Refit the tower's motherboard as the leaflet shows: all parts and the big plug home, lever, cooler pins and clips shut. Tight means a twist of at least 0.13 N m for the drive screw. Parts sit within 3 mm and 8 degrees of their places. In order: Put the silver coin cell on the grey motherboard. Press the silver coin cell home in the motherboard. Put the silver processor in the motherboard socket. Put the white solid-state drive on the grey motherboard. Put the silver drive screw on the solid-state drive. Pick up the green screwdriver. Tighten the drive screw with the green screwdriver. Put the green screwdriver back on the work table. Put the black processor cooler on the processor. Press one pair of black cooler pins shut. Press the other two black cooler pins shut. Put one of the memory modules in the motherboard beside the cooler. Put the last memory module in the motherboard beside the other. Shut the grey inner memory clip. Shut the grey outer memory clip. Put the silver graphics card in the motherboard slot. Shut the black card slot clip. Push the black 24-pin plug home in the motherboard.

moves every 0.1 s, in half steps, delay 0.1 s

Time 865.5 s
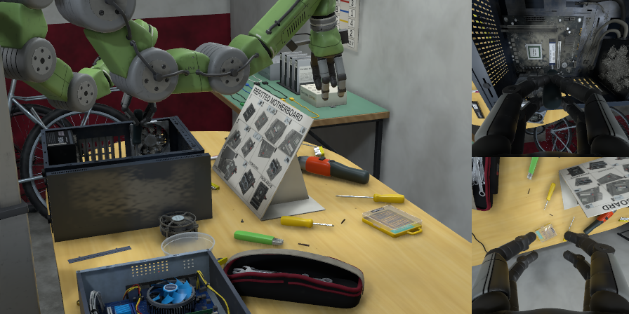C520 R554595631514598516489486598044t519470647i518530646m482530647r482470647e490572584 L428639725492599508403494476000t520509644i518493645m482494645r482512645e397600655

L468500516485548482500
L479502510490576490500
L492502501497600496500
L497502496500610500500
L499502496500610500500
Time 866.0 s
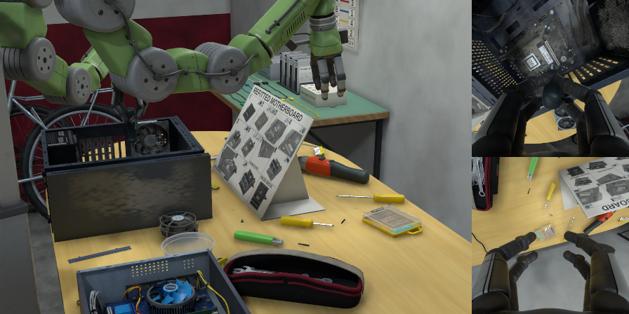C520 R554595632514598516489486598044t519470647i518530646m482530647r482470647e490572584 L423639728503600499408503539000t520509644i518492645m482494645r482512645e393597659

Re502502502 L497502496500612500500e502476500
L498502498502612500500
L498502498502612500500
L499502496500612500500
L499502496500610500500
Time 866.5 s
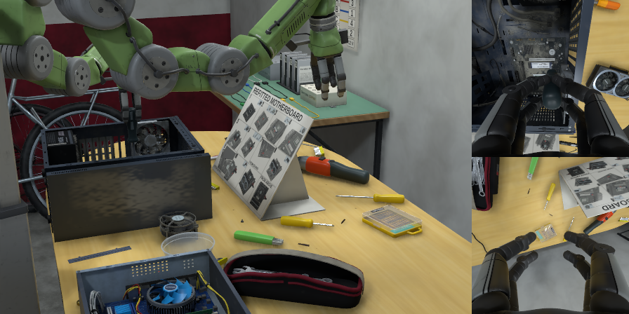C520 R554595632514598516489486598044t519470647i518530646m482530647r482470647e490573584 L423639728501600497487503599001t520509644i518493645m482494645r482512645e393592659

L498502498500610500500
L498502498502612500500
L500502498502612500500
L497502496500612500500
L497502496500610500500
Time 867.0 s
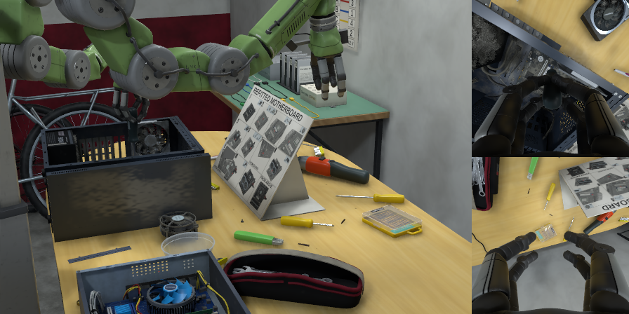C520 R554595632514598516489486598044t519470647i518530646m482530647r482470647e490572584 L423639728498600498579503561001t520509644i518493645m482494645r482512645e394587659

L498502498500610500500
L498502498500612500500
L500502498500612500500
L500502498502612498500
L498502498502610498500
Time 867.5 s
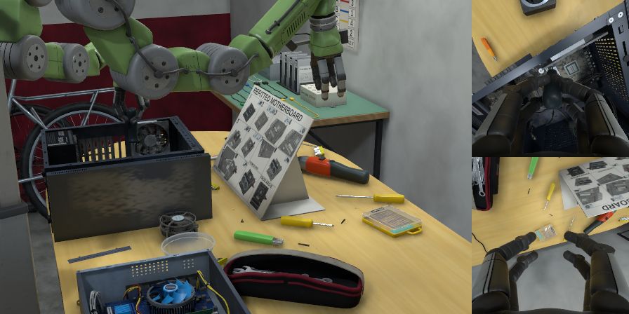C520 R554595632514598516489486598044t519470647i518530646m482530647r482470647e490572584 L423639728497600500596503473000t520509644i518493645m482494645r482512645e394583657

L498502498500602500500
L500502498500566500500
hold
hold
hold
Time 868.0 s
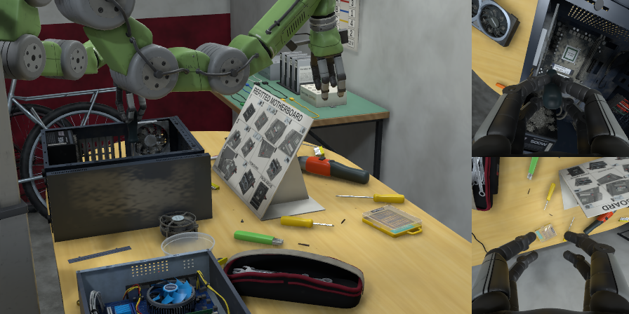C520 R554595632514598516489486598044t519470647i518530646m482530647r482470647e490572584 L423639728498600502556503417001t520509644i518493645m482494645r482512645e393580656

Lt499483491i500529482m500527482r500469482
L498502498500492500500t499493496i500515491m500513492r500483491
L498500498500454498500t499505501i500497499m500495500r500500499
L500500498497410494500t499509502i500490501m500488502r500506501
L500500498499390494500t499509503i500488502m500487502r500507502
L498500498500388498500t498508502i500489502m500488502r500507502
